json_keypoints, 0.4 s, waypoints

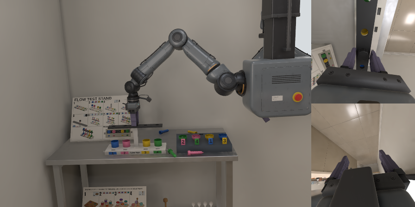R 214 -22 145, -11 -57 -81, 98 -18 0, 94. L 196 725 161, 0 0 -100, -98 21 0, 42. Camera -1440 618 606, 98 -1 -20, -2 -100 -5
{"right": {"points": [227.0, 46.3, 242.7, 157.8, -11.7, 145.2, 269.8, -32.8, 144.9]}, "left": {"points": [196.4, 726.0, 280.9, 165.8, 731.9, 160.9, 226.9, 719.0, 160.9]}}

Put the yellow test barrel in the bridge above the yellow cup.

{"right": {"points": [226.9, 46.3, 242.4, 157.8, -11.8, 144.9, 269.9, -32.7, 144.6]}, "left": {"points": [197.0, 723.8, 300.7, 166.0, 722.0, 180.6, 228.4, 724.9, 180.7]}}
